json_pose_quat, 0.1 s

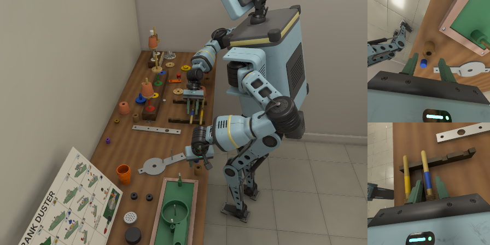R 304 191 845, -29 65 -71, 91 41 0, 33. L 82 530 890, 16 -20 -97, 78 63 0, 52. Base. Camera -331 1301 1877, 40 -64 -65, -86 -51 -2
{"right": {"position": [0.304, 0.191, 0.845], "rotation": [0.322, -0.503, -0.775, -0.207], "gripper": 0.033}, "left": {"position": [0.082, 0.530, 0.890], "rotation": [0.118, 0.427, 0.894, -0.058], "gripper": 0.052}, "base": [0.000, 0.000, 0.000]}

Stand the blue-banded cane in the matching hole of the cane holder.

{"right": {"rotation": [0.321, -0.502, -0.776, -0.209], "gripper": 0.034}}
